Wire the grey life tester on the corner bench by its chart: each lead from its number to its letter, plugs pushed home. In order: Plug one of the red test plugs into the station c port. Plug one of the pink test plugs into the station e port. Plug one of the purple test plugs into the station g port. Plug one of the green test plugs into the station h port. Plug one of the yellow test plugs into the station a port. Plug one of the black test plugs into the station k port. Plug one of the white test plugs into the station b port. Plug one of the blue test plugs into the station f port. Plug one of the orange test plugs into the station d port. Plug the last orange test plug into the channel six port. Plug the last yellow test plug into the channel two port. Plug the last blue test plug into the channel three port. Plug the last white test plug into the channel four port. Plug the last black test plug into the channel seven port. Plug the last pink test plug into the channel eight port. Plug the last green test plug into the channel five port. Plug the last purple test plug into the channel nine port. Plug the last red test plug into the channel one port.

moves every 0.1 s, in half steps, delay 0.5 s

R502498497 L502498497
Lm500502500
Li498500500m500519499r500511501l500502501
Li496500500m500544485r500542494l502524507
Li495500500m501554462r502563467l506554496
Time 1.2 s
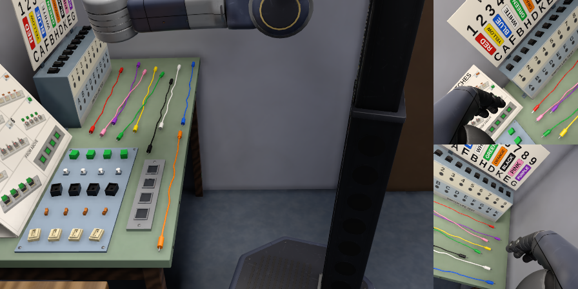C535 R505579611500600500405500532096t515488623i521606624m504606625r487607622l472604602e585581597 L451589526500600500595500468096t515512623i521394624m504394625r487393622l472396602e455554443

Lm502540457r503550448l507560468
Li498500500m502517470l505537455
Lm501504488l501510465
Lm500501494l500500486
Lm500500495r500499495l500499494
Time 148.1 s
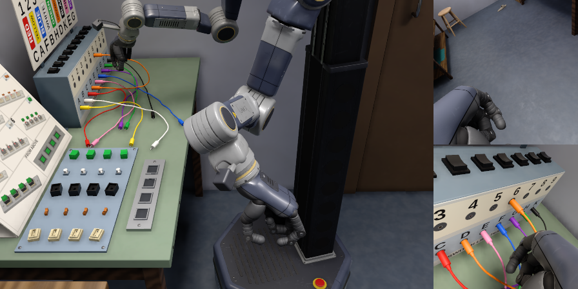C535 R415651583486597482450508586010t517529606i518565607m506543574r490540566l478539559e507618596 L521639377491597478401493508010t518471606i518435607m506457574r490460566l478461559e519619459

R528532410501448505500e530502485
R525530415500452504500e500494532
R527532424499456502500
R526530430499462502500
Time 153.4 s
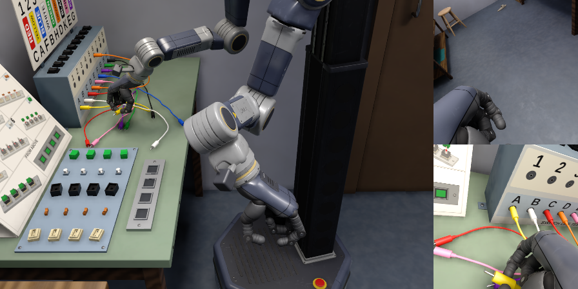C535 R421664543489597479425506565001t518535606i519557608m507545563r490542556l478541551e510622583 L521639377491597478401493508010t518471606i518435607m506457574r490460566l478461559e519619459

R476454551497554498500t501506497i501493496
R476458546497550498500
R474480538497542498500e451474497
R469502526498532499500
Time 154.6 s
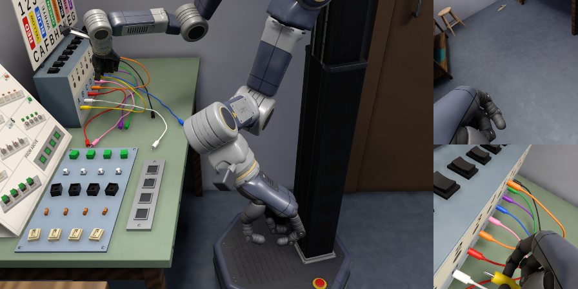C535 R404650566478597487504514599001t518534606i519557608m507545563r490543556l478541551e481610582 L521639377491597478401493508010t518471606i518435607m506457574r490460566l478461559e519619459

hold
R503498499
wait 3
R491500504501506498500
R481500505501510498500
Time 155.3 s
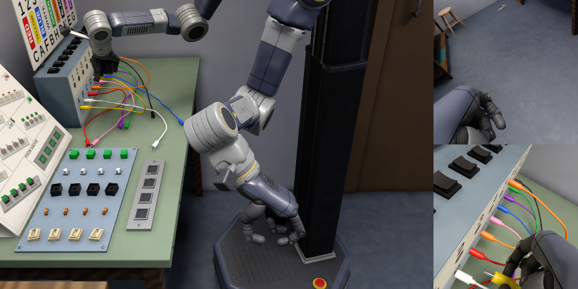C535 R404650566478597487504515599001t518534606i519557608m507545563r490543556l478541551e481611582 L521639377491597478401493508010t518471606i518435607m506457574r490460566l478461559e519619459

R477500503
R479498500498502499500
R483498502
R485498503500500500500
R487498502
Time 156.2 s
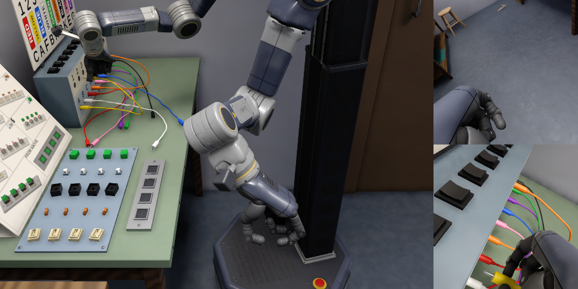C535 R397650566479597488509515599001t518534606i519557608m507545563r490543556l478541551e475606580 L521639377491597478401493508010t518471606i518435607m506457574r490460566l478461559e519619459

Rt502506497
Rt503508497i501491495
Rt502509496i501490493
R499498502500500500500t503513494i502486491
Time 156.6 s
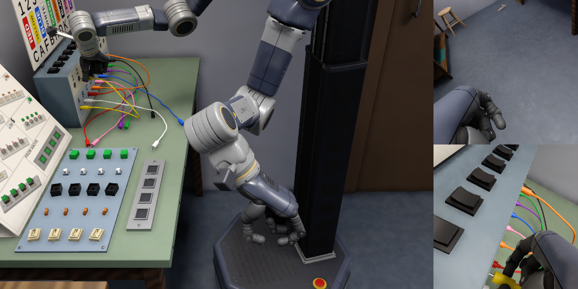C535 R394650566479597489512514598001t518534606i519557608m507545563r490543556l478541551e472603578 L521639377491597478401493508010t518471606i518435607m506457574r490460566l478461559e519619459

R497498501500502500500t504521488i505481486m500500501
R495498501500504500500t505525484i506478482
R494498503501506498500t505525484i506477482
R494498503501508498500t505525484
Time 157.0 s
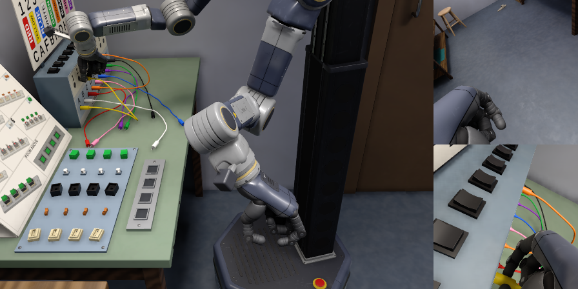C535 R393650566478597489513514598001t518534606i519556608m507545563r490543556l478541551e472603578 L521639377491597478401493508010t518471606i518435607m506457574r490460566l478461559e519619459

R491498504500508500500m500500499
R488498505498506499500
R484498504498508499500
R482498503500510500500
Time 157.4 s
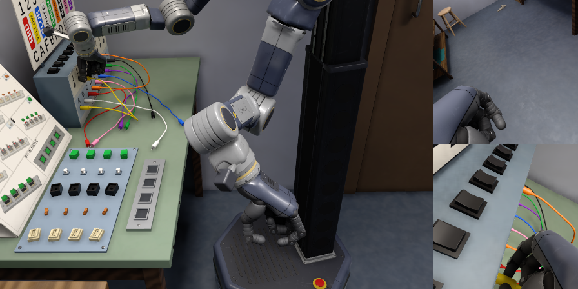C535 R393650566479597489515514598000t517535605i519556607m507545563r490543556l478541551e470602577 L521639377491597478401493508010t518471606i518435607m506457574r490460566l478461559e519619459

R482498503500510500500
R479496504500510500500
Rt507524483
R482498503499502502500
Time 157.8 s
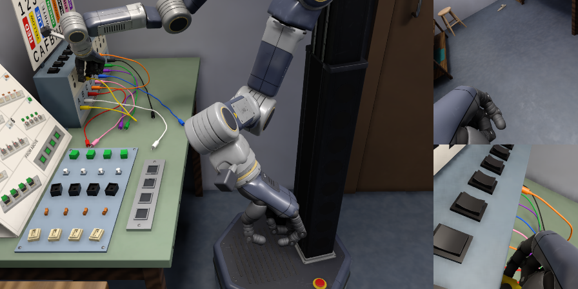C535 R392650566480597490520514597000t516536606i519556608m507545563r490543556l478541551e468599575 L521639377491597478401493508010t518471606i518435607m506457574r490460566l478461559e519619459

hold
hold
R496498502t506518489i504481487
R508498502500500500500t502507497i501492497
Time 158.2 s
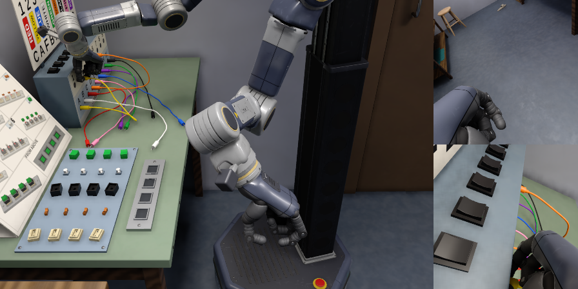C535 R390650566480598492528513595000t514536605i519556608m507545563r490543556l478541551e465596572 L522639377491597478401493508010t518471606i518435607m506457574r490460566l478461559e519619459

R508498502t500499500i500501500
R509496500t500498500i500502500
R518486501500498500500t500496501i500502499
R525474500500494500500t500496501i500503499
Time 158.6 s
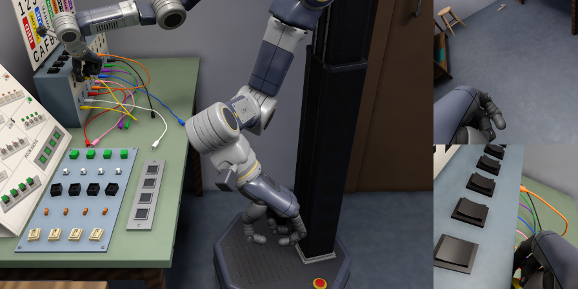C535 R390650566480598492529514595000t513537605i519556608m507545563r490543556l478541551e465597573 L521639377491597478401493508010t518471606i518435607m506457574r490460566l478461559e519619459

R531466502500488500500t502495500i499506499m500499505r500500503l500499501e517516526
R538466501501478498500t503497500m500499506r500499504l501498505
R548472500503464499500t503499500m500500506r500498507l500499504
R557480498503454502500t503500500m500500506r500499504l500499503
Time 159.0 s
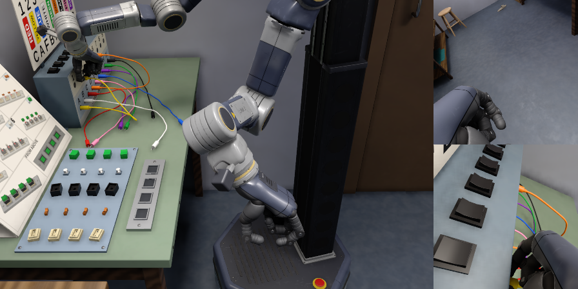C535 R391650566480598492529514595002t513534606i518559608m507545563r490543556l478541551e467599574 L520639377492597478401493508010t518471606i518435607m506457574r490460566l478461559e519619459

R562496496503446502500t502500500m500500505r500500503l500500502
R561514493503442502500i500499500m500500504r500500502
R561526491503440502500l501500502e586542531
R560532488503440502500r500500502
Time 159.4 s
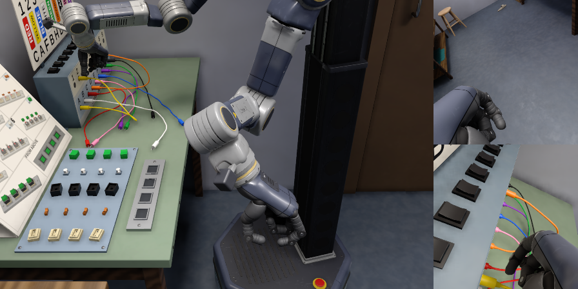C535 R397643566481598490520513597009t514530606i518564607m507544567r490542558l478540553e471602579 L521639377491597478401493508010t518471606i518435607m506457574r490460566l478461559e519619459

R559532490501440503500r500500502l500500502
R557532489501442503500l500500502
R553528489502448504500r500499501
R547526490502452504500
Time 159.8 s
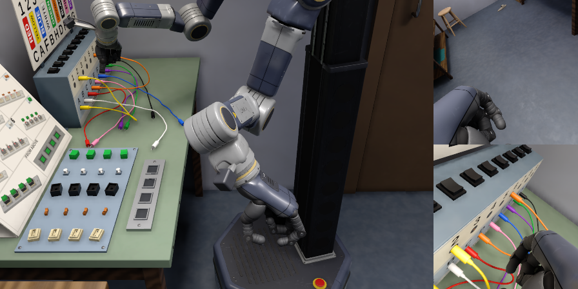C535 R411643565485598485475511596010t517529606i518565607m507544573r490541564l478540557e491615588 L521639377491597478401493508010t518471606i518435607m506457574r490460566l478461559e519619459

R543522490501454503500
R542520492501456503500e594496360
R543522493501456503500e575482377
R551528492501450503500
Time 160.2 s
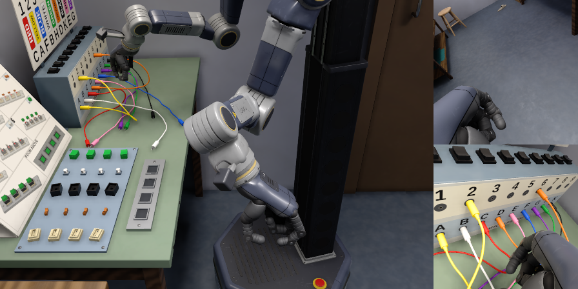C535 R424650562490598481436509576009t517529606i518564607m507544574r490541566l478539559e516623584 L521639377491597478401493508010t518471606i518435607m506457574r490460566l478461559e519619459

R555532492502444504500
R558534491501440505500
R558532491500440504500
R561532491500440504500
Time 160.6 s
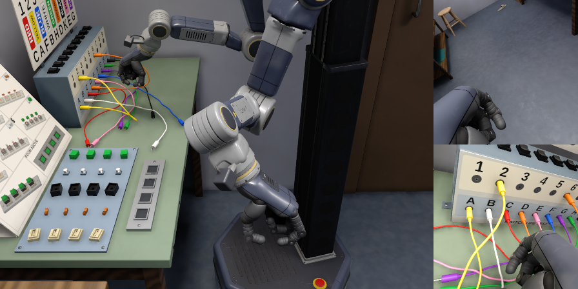C535 R433655559495598479414506551009t517529606i518564607m507544574r490540566l479539560e536623557 L521639377491597478401493508010t518471606i518435607m506457574r490460566l478461559e519619459

R562534487498438503500
R564532488498442503500
R564530488499450502500e513494494
R557524489499460502500
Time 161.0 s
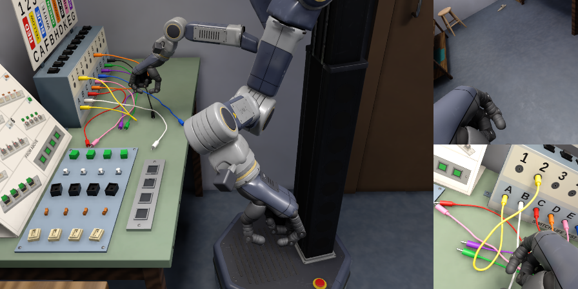C535 R445662557501598478401503512009t517529606i518564607m507544574r490540566l479539560e546618548 L521639377491597478401493508010t518471606i518435607m506457574r490460566l478461559e519619459

R547518490497472501500
R531512495498484499500
R513504498500494500500
R503500502
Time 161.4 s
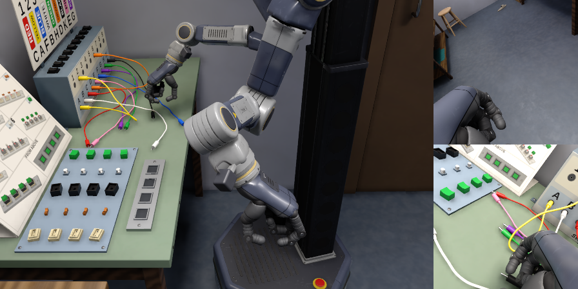C535 R458669554507598479405500469009t517529606i518564607m507544574r490540566l479539560e550617548 L521639377491597478401493508010t518471606i518435607m506457574r490460566l478461559e519619459

R501500503500500500500
hold
Re494500494
Re490498485
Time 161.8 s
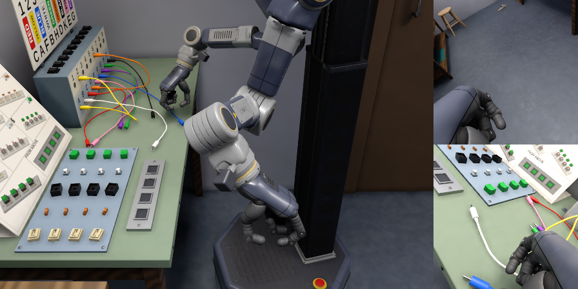C535 R467672552510597480412500453009t517529606i518564607m507544574r490540566l479539560e553616547 L521639377491597478401493508010t518471606i518435607m506457574r490460566l478461559e519619459

Re489496480
Re489496480
R503508495
R506518490500498500500
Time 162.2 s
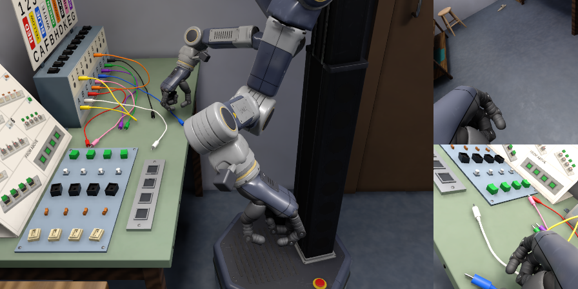C535 R467673552510597480412500453009t517529606i518564607m507544574r490540566l479539560e552616546 L521639377491597478401493508010t518471606i518435607m506457574r490460566l478461559e519619459

R507528483e499496486
R508532482e497494482
R506532485e499496490
R505528491500498500500
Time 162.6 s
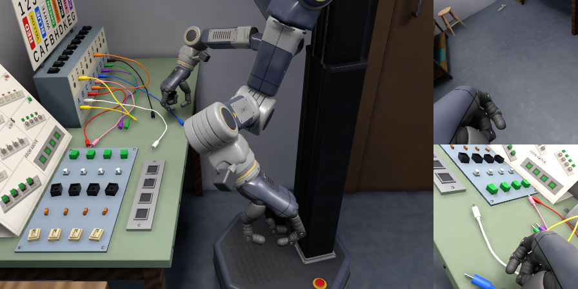C535 R467673552510597480412500453009t517529606i518564607m507544574r490540566l479539560e550615543 L521639377491597478401493508010t518471606i518435607m506457574r490460566l478461559e519619459

R504524498
R502522501
R502514501
R502506501
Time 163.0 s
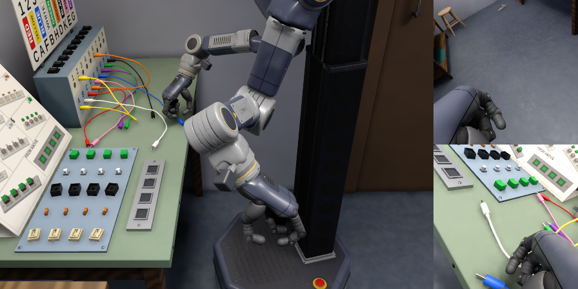C535 R468680548511597480412500452009t517529606i518564607m507544574r490540566l479539560e550614540 L521639377491597478401493508010t518471606i518435607m506457574r490460566l478461559e519619459

hold
Rt500500501
Rt500502501i500498501
Rt500504501i501496501
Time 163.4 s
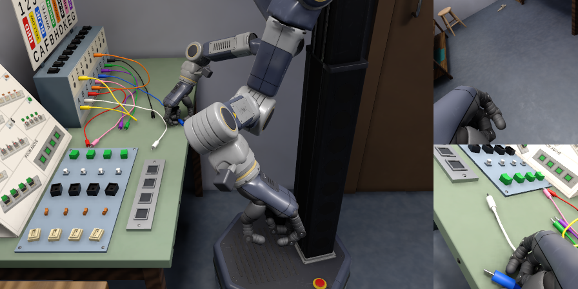C535 R469684547511597480413500451009t518530606i518564607m507544574r490540566l479539560e550614541 L521639377491597478401493508010t518471606i518435607m506457574r490460566l478461559e519619459

hold
Rt500504500i501495500
Ri500495500
Rt500503500i500495500
Rt499498500i500495500
Rt500503499i501496498r500500499
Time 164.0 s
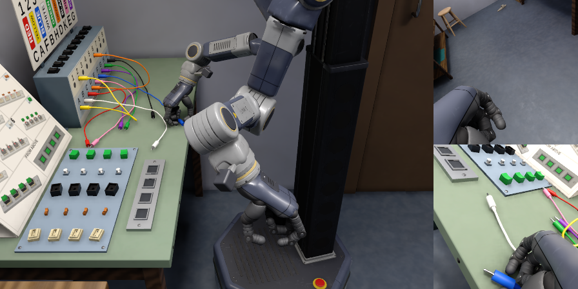C535 R468684547511597480413500451007t518531606i518562608m507544574r490540566l479539560e550614541 L521639377491597478401493508010t518471606i518435607m506457574r490460566l478461559e519619459

Rt501509496i502492495m500500497r500500497l500500497
Rt502516493i503488492l501500497
Rm500500497r500500497
Rt502515493i503487493m500500497r500500497l501501498
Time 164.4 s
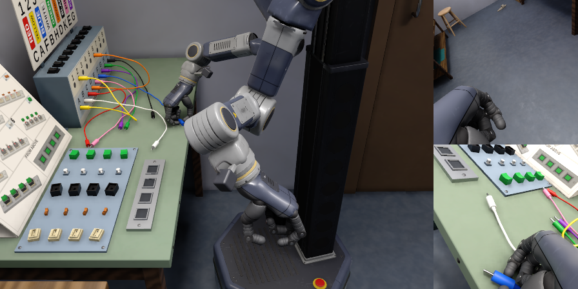C535 R468684547511597480413500451003t518533606i518558608m507544574r490540566l479539560e550614541 L521639377491597478401493508010t518471606i518435607m506457574r490460566l478461559e519619459

Rt501514493m500500497r500500497l500500498
R500490500m500500497r500500497l500500498
R499476502m500500497r500500497l500500498
R494466506501506498500t501511495i502489494m500500497l500501498
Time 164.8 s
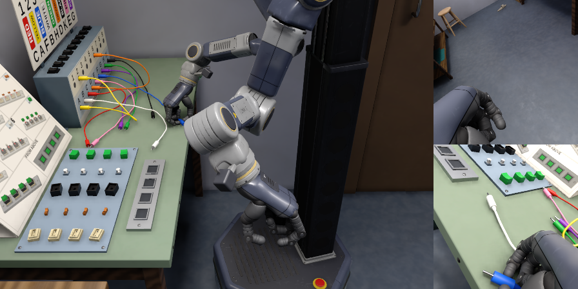C535 R469684547511597480413500451001t518534605i519556607m507544572r490540564l479539557e550614541 L521639377491597478401493508010t518471606i518435607m506457574r490460566l478461559e519619459

R487464515502512497500t501506498i501493497m500500497r500501497l500501498
R472460528505520491500t501505498i501494497m500500497l500501498
R457456540505528487500t501506497m500501498
R442450550505538482500m500501498r499501499l500501499e454526532
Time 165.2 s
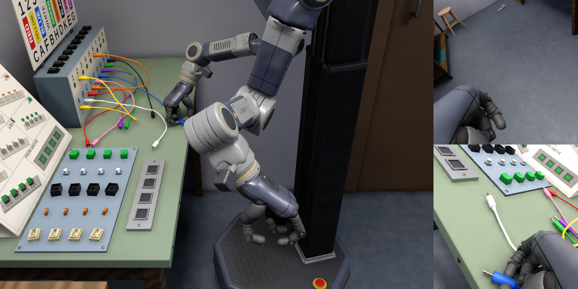C535 R468684547511597480413500451000t518535605i519556607m507544568r491540560l479540555e550614541 L521639377491597478401493508010t518471606i518435607m506457574r490460566l478461559e519619459

R432446558505544480500e443534552
R430442562503546479500
R430440562501548478500r500502500
R432444558499552481500i502493496
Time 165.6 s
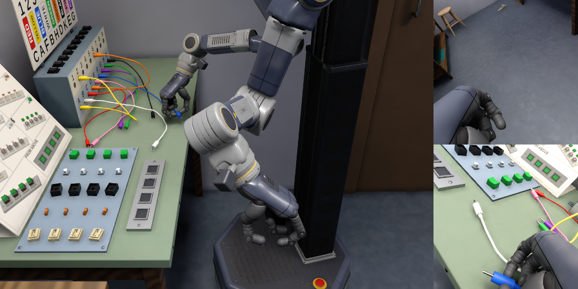C535 R464675551513597481408505462001t518534606i518556608m507544564r491541557l478541552e547616543 L521639377491597478401493508010t518471606i518435607m506457574r490460566l478461559e519619459

R435450553497556485500t501508496i502491495
R441458538498558492500t501510495i502490494
R448466526499558497500t501512494i501489493r500500499
R456474516501558503500t502513493i502487493
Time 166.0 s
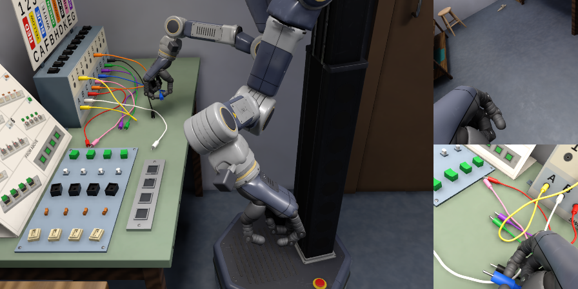C535 R449663563522595479402521493001t518534606i518557608m507545562r490541556l478542551e534624560 L521639377491597478401493508010t518471606i518435607m506457574r490460566l478461559e519619459

R462482510501558505500t502515492i503486492
R465486505503558506500t502513493i503488493
R466486504506558506500t501510495i502491495
R466486504508558507500
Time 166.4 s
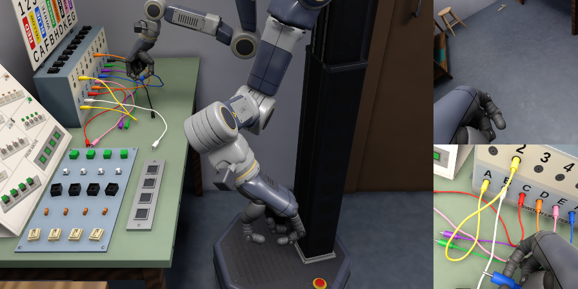C535 R436653573520593469410530532001t518534606i519556608m507545562r490543556l478542551e521624579 L521639377491597478401493508010t518471606i518435607m506457574r490460566l478461559e519619459

R466486504508558507500t501512494i502489494e448486523
R464486503507558504500t502513493i502488493
R464486503508558502500t502515492i502487491
R467486502508554502500
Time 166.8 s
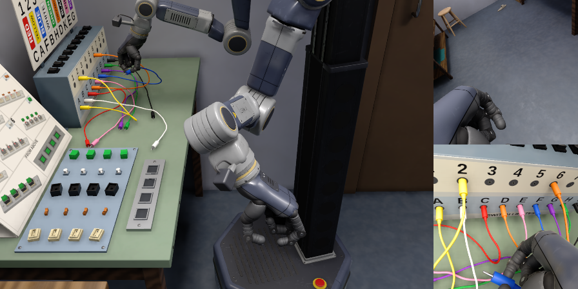C535 R426649575503594466431527568001t518534606i519556608m507545562r490543556l478542551e515623583 L521639377491597478401493508010t518471606i518435607m506457574r490460566l478461559e519619459

R468488500506550501500
R465500501504542500500t503513492i501487492
R462514502504530500500t503514492
R467524502502518501500
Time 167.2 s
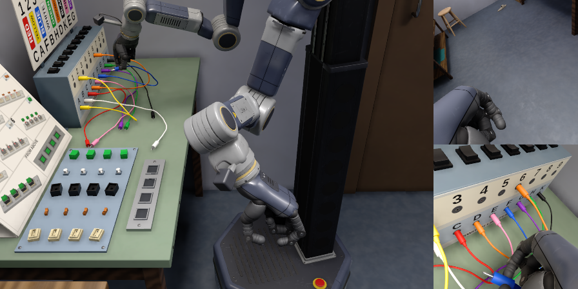C535 R418646576487596474466520592001t517535606i519556608m507545562r490543556l478542551e502619587 L521639377491597478401493508010t518471606i518435607m506457574r490460566l478461559e519619459

R474526501t502511494i501490494
R486518501t502506497i501494497l500500499
R496506502
Rt501506497i501494497
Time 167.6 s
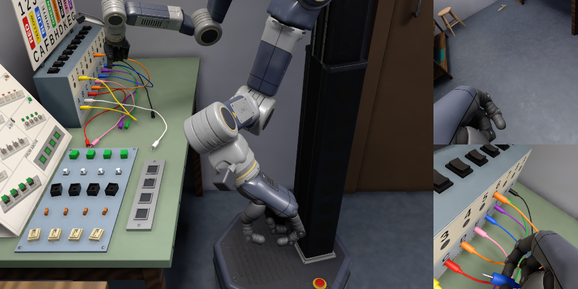C535 R409646577479597485499515599001t517535606i520556607m507545562r490543556l478542551e489614585 L521639377491597478401493508010t518471606i518435607m506457574r490460566l478461559e519619459

hold
hold
R496500502
R485498505500502500500
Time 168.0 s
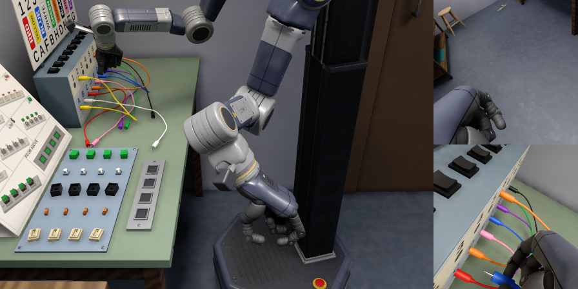C535 R404650577478597487504514599001t518535606i519556608m507545562r490543556l478542551e486613584 L521639377491597478401493508010t518471606i518435607m506457574r490460566l478461559e519619459

R479498504
R478498502
R481498501
R485498503
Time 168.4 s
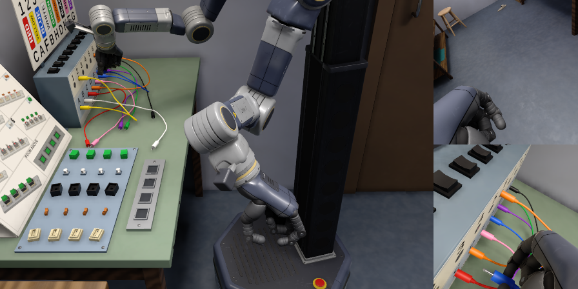C535 R404650577478597487504515599001t519534606i518557608m507545562r490543555l478542550e486613585 L521639377491597478401493508010t518471606i518435607m506457574r490460566l478461559e519619459

R487498502
R487498502500502500500
R486498501500506500500
R486498501501508498500e476480498
